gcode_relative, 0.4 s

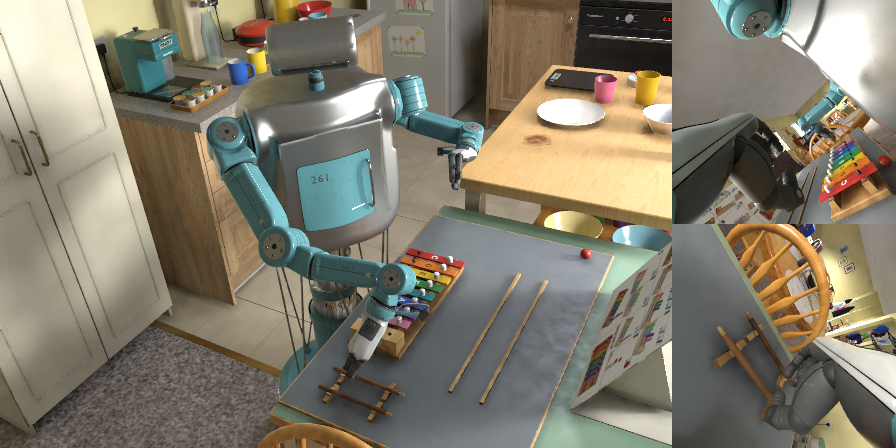R 538 -136 54, -28 -21 -94, 60 -80 0, 13, tips 18 27 106, 17 67 108, 6 43 74. L 159 321 182, 59 -49 -64, -49 41 -76, 19, tips 16 -23 106, 17 -71 108, 7 -44 74. Base. Camera 1517 -466 1098, -80 26 -54, 37 93 -9

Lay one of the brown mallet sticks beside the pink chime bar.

T1 G91 G1 X-0.2 Y-0.3 Z-34.3 A0.0 B0.0 C0.0 S13.0
T2 G91 G1 X0.0 Y0.0 Z0.0 A0.0 B0.0 C0.0 S19.6
